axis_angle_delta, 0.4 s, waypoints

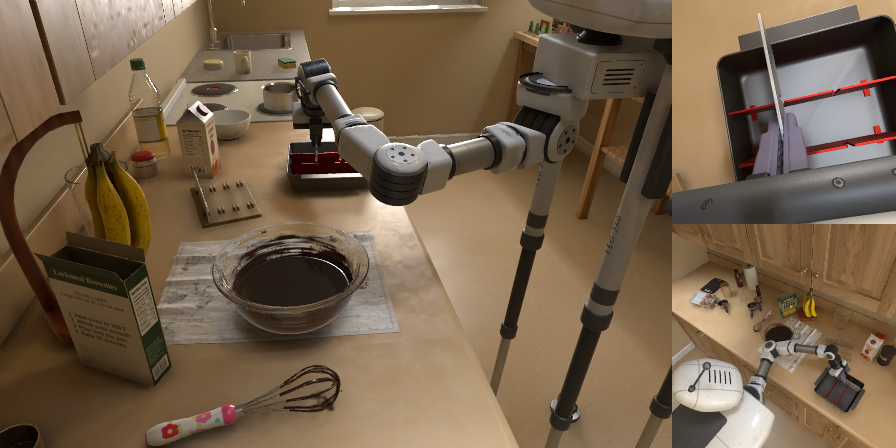R 691 -299 96, -2 -49 -87, -100 5 -1, 2. Base. Camera 757 908 559, -8 -86 -51, -99 10 -1

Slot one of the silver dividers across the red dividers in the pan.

position: 0.1 0.0 -1.8; rotation: -0.04 0.06 1.00 1.0; gripper: 0.0
base: 0.0 0.0 0.0
